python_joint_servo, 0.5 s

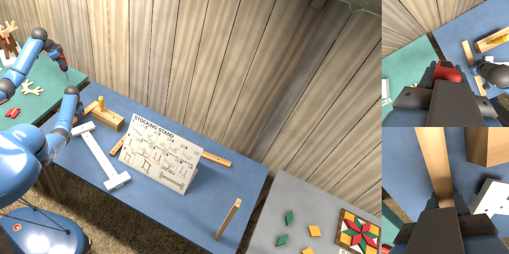R joints -18 42 53 0 -95 35, 643 -36 19, 0 0 -100, -30 -95 0, 38. L joints -7 66 55 11 -101 -39, 782 82 308, 31 -23 -92, -76 -64 -9, 46. Torso joints 611. Base. Camera -415 -807 1544, 63 5 -77, 26 -95 15
right.servo_j([-0.311, 0.734, 0.928, -0.002, -1.658, 0.619])
right.gripper.move(0.038)
left.servo_j([-0.128, 1.155, 0.958, 0.196, -1.760, -0.685])
left.gripper.move(0.046)
torso.move(0.611)
base.move(0.000, 0.000, 0.000)

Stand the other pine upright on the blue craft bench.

right.servo_j([-0.352, 0.708, 1.203, -0.182, -1.820, 0.595])
right.gripper.move(0.001)
left.servo_j([-0.128, 1.153, 0.965, 0.196, -1.765, -0.684])
left.gripper.move(0.036)
